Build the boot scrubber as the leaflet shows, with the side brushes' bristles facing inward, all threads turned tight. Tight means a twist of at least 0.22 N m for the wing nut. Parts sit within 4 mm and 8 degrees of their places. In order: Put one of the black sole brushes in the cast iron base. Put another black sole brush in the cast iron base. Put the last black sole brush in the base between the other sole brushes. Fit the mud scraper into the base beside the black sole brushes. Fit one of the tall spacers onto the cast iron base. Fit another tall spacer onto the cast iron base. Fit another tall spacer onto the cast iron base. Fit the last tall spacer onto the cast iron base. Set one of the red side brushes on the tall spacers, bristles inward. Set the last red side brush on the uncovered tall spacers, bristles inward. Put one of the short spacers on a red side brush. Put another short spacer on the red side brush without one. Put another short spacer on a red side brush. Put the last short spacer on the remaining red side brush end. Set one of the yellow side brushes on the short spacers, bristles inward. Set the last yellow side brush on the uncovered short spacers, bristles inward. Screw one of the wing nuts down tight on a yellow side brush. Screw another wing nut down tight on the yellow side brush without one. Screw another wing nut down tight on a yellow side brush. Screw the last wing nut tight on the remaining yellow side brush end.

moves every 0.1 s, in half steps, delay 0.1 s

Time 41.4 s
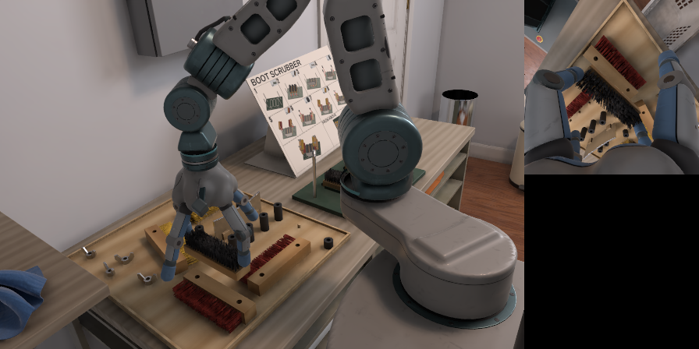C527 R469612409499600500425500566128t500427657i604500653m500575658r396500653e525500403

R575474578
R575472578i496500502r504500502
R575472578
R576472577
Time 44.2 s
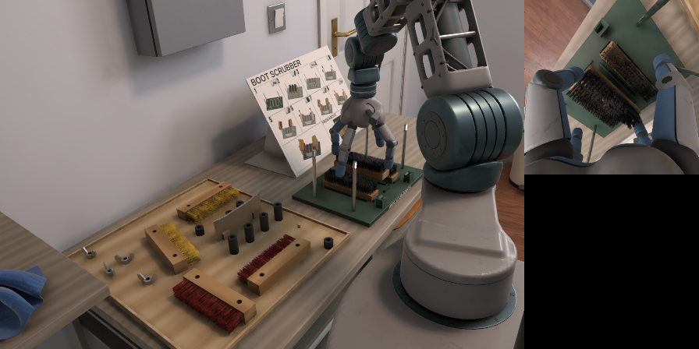C527 R552621495500600500426500567128t500427657i598500656m500575658r402500656e563511440

hold
hold
R499500499
hold
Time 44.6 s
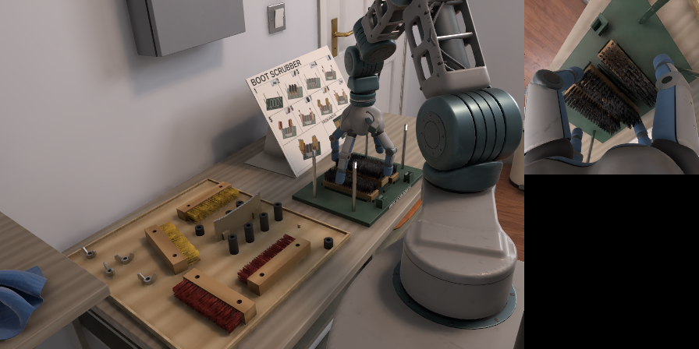C527 R552624495500600500426500567128t500427657i598500656m500575658r402500656e563512441

hold
R501506499
R502514496503498500500
R502516496
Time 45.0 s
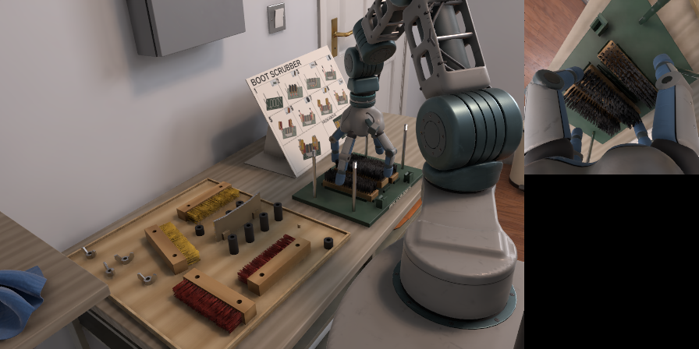C527 R552625495500600500426500567128t500427657i598500656m500575658r402500656e563512442

R501514499
R500510500
hold
hold
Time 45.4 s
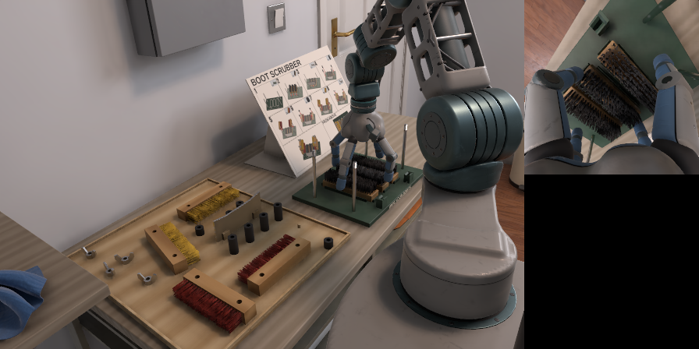C527 R552628495500600501426499567128t500427657i598500656m500574658r402500656e563513443

Rt500510501m500484501
Rt500503501m500494501
Rt500499500m500501500
Rt500497500m500503500
Rt500495500m500505500
Rt500489500i513500493m500510500r487500493
Rt500491500i515500491m500507500r484500490
Rt500496500i515500491m500503500r484500490
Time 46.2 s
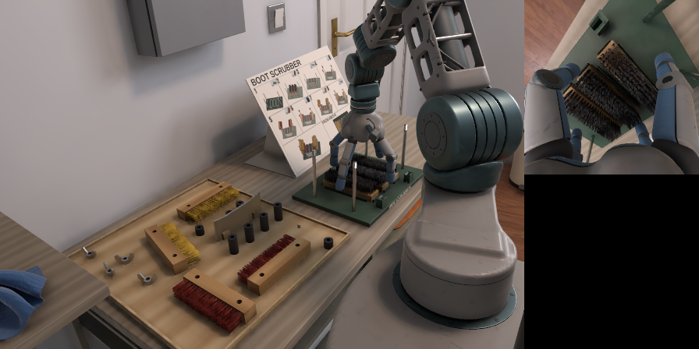C527 R552628495500600501426499567146t500418657i603500653m500583658r397500653e563513443

R500496500i514500490r487500491
R500486500i512500491r489500491
R500474500i510500492r491500493
R500470500
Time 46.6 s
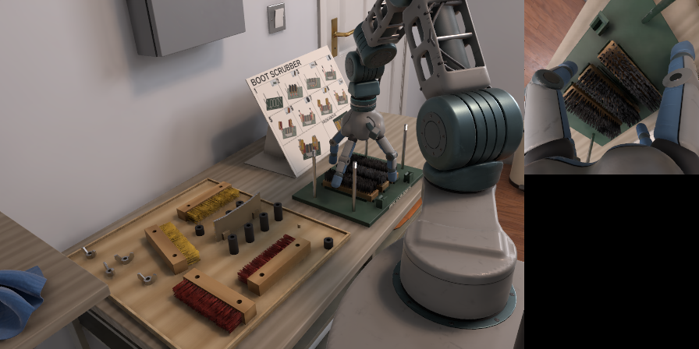C527 R552627495500600501426499567149t500416657i618500643m500584658r381500643e563513442

R500474500
R500484500
Ri501500499r499500499
R500500500
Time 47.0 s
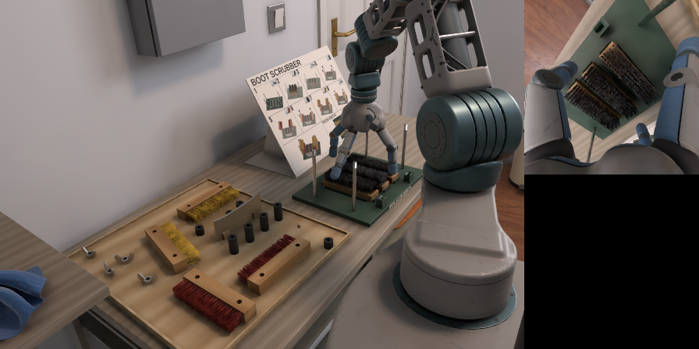C527 R552622495500600501426499567149t500416657i623500639m500584658r377500639e563510439

hold
hold
R500482500t500513500m500489499
R500460500
R499430499t500512500m500489500
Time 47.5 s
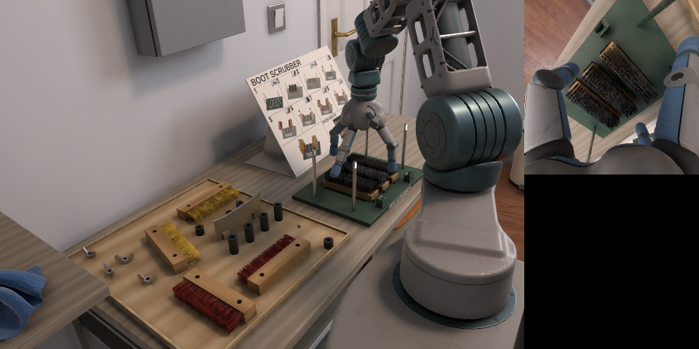C527 R552619495500600501426499567137t500423658i624500638m500579658r376500638e563510439

R492412497t500512500m500488500
R470410487t500513500m500487500
R444422473t500512500m500488500
R419452463t500512500m500488500
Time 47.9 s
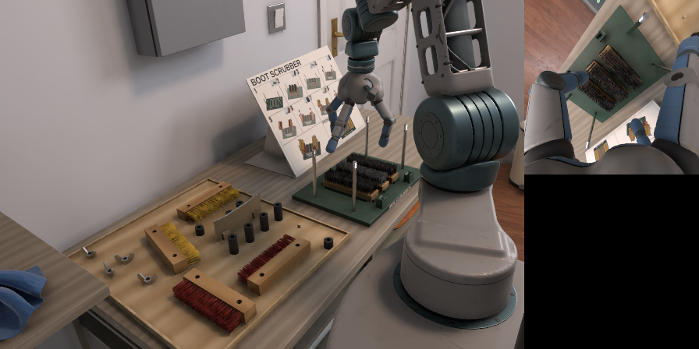C527 R548602493500600502426499567107t500439657i624500638m500564657r376500638e564505430

R405480456497500500500t500512500m500488500
R398498454t500512500m500488500e467496484
R398502452t500512500m500488500
R401504452t500512500m500488500
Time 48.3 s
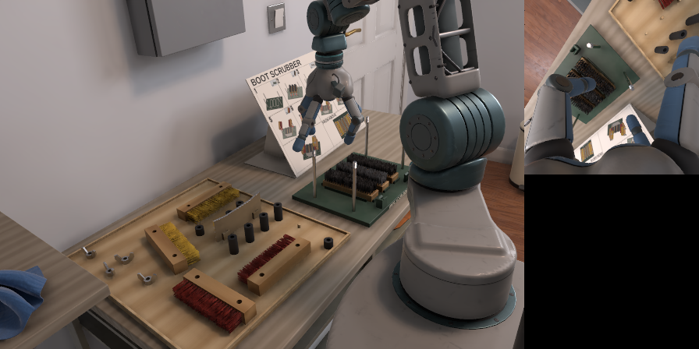C527 R529598483500600501426500567079t500453657i624500638m500551658r376500638e557502424

R397504453t500512500m500488500
R398504454t500512500m500488500
R399504453t500512500m500488500
R399504453t500512500m500488500
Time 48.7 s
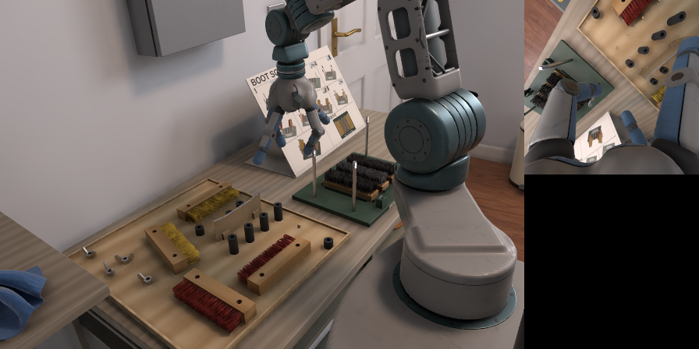C527 R507599473500600501426500567050t500468658i624500638m500537658r376500638e548502421

R399506453t500508500m500488500
R399508453t500505500m500489500
R403516455499500501500t500504499m500494498
R419540463t500514494i497500502m500483491r503500502
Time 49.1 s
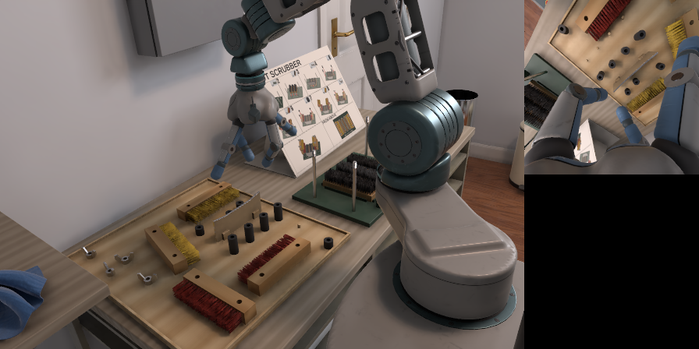C527 R489600464500600501426500567029t500477658i624500638m500525658r376500638e536503420

R438562472t500504498i499500500m500494497r501500500
R464574484t500508496i497500503m500486494r503500503
R485570492t500509495i494500505m500483491r506500505
R497554497t500497502i501500499m500505503r499500499
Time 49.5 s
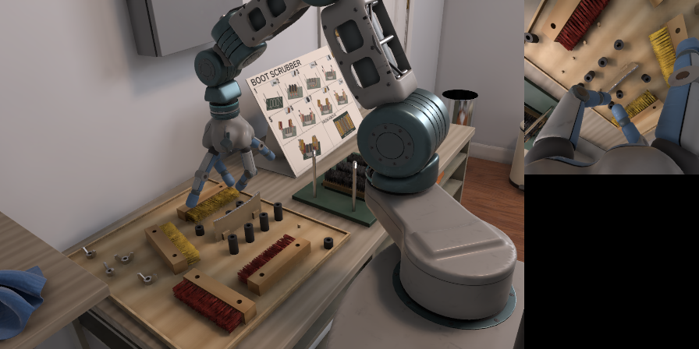C527 R474613458501600500426500567005t500487653i622500640m500511652r378500640e523506423

R503536500t500490505i503500497m500512507r497500497
R503518500
hold
hold
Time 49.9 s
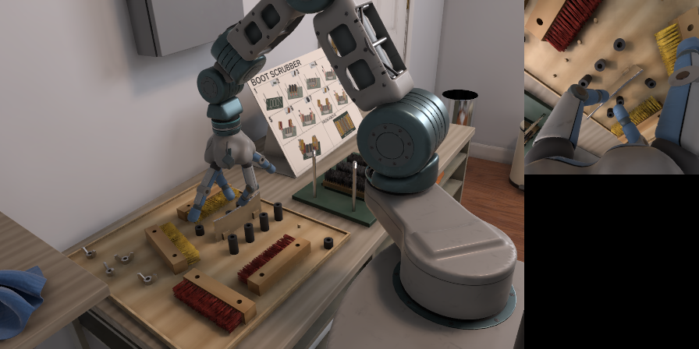C527 R474620458500600500426500567019t500480657i623500639m500518657r377500639e520509425

R500516500
R500532500
R500536500
R500530500
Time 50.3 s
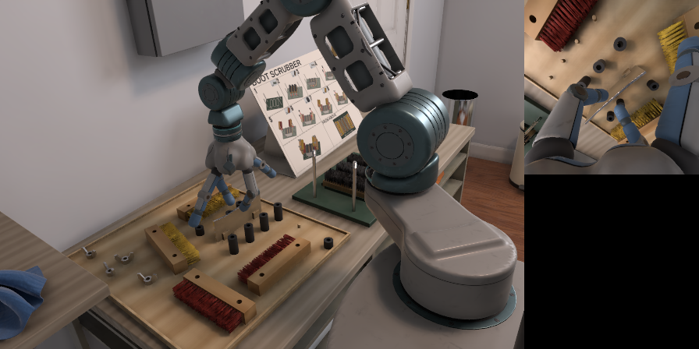C527 R474624458500600500426500567021t500480657i623500638m500520657r377500638e518510426

R500516500
R500506500
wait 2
Rt500505500m500496500
hold
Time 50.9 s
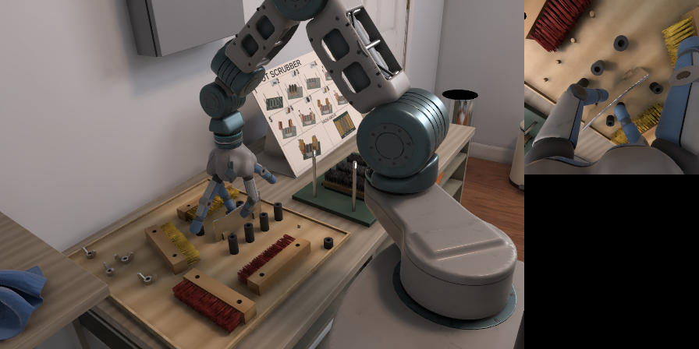C527 R474627458500600500426500567021t500480657i623500638m500520657r377500638e516511427

Rt500505500m500495500
Rt500505500m500495500
Rt500505500m500495500
Rt500505500m500495500
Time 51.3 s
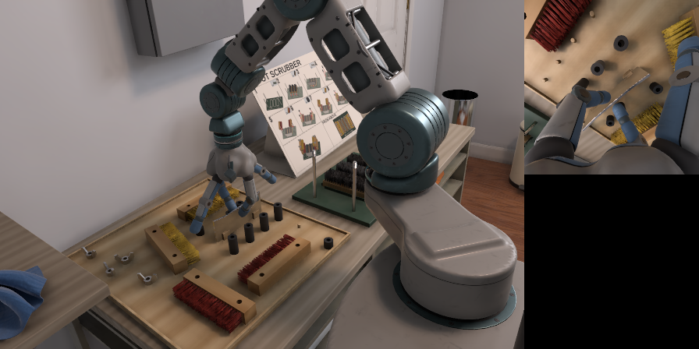C527 R474627458500600500426500567011t500485657i623500638m500515657r377500638e516511427

Rt500505500m500495500
Rt500505500m500495500
Rt500501499m500499499
Rt500505496i498500502m500491494r502500502
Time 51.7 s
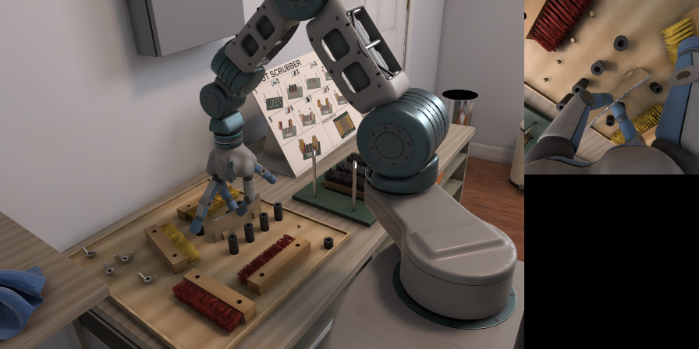C527 R474627458500600500426500567002t500490658i623500638m500511658r377500638e516511427

Rt500510493i496500504m500482489r504500504
Rt500514491i493500506m500478485r507500506
R500488500i493500505m500479487r507500505
R500472500i493500505r507500505e519492494
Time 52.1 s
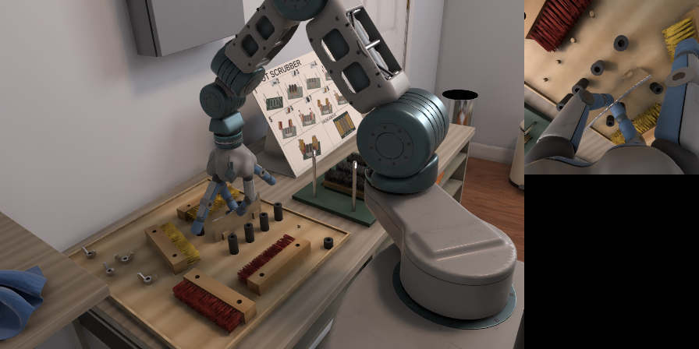C527 R474627458500600500426500567000t500491656i620500641m500509657r380500642e516511427

R508458512t500513493i493500505r507500505
R521448535i493500505r507500505
R533452559i493500505r507500505
R544464579i493500505r507500505
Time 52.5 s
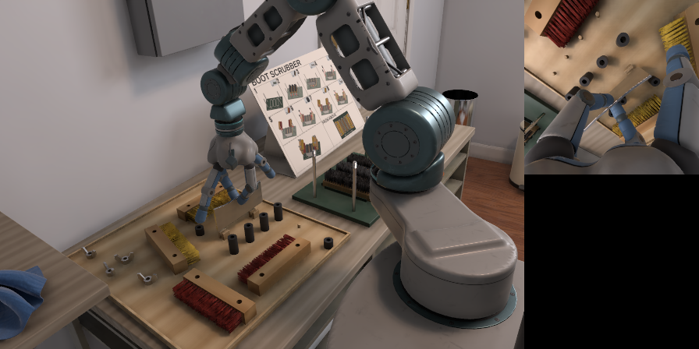C527 R476620461500600500426500567000t500492656i612500648m500509657r388500648e521509427

R551474591i493500504r507500504
R553478592i492500504r508500504
R554478591
R553476590i494500503r506500503
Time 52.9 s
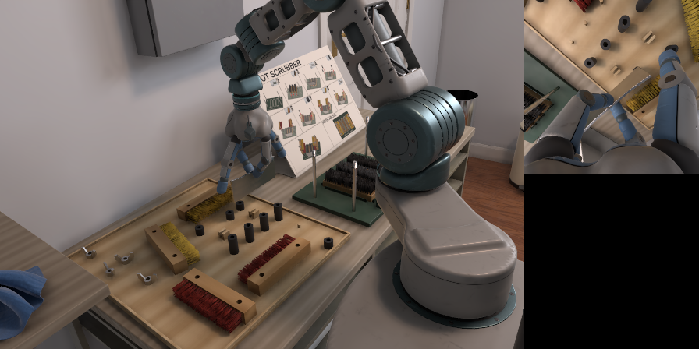C527 R486613479500600500426500567000t500492656i603500653m500509657r397500653e528510433

R559476587
R565474582
R575472570
R585470553
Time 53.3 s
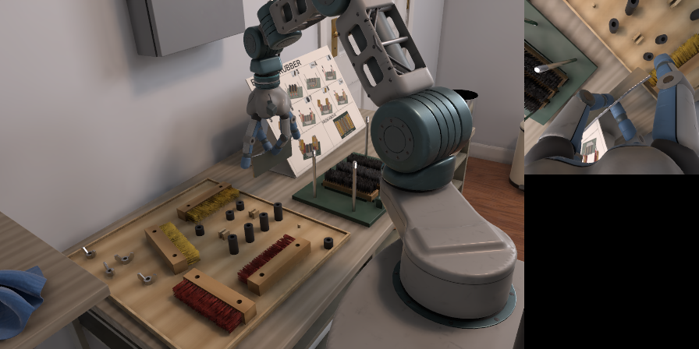C527 R499608497500600500426500567000t500492656i598500656m500509657r402500656e533513441

R593470532
R598470511
R601472490e565478477
R599472473e567474464
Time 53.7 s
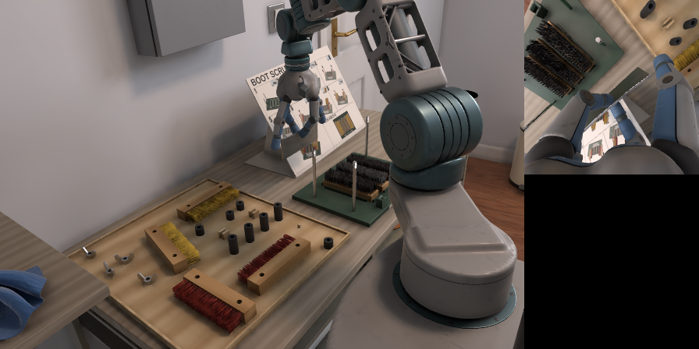C527 R515603505500600500426500567000t500492656i597500656m500509657r403500656e544512442

R597474459
R592476450
R590478447
R590478444
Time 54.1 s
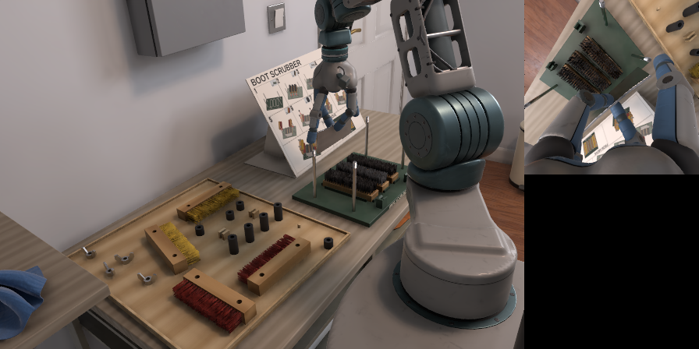C527 R539597498500600501426499567000t500492656i597500656m500509657r403500656e557506432

R590478444
R591480446
R587498450
R575528455
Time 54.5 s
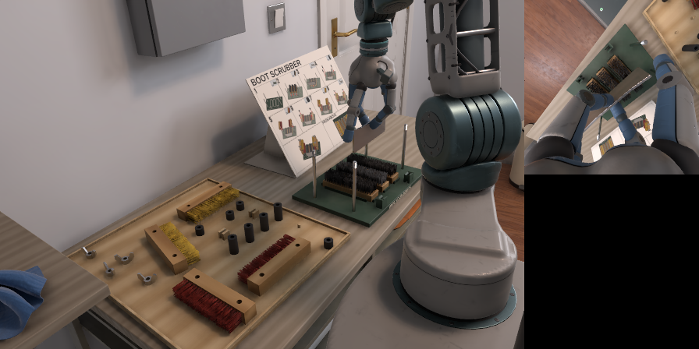C527 R558593486500600501426499567000t500492656i597500656m500509657r403500656e568501419

R554556468
R529574482
R512580492
R503574497
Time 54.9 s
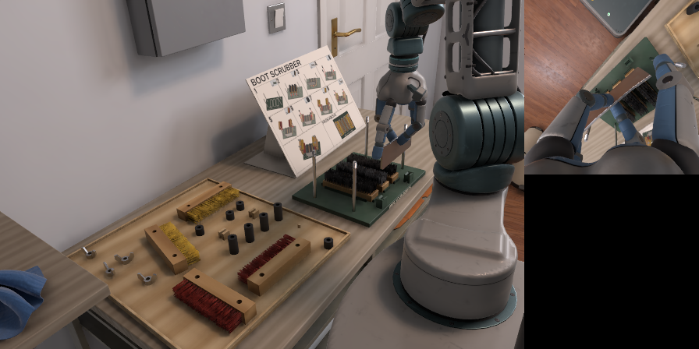C527 R570604479500600500426499567000t500492656i597500656m500509657r403500656e574501417

R500558500
R500540500
R499522499
R499508499
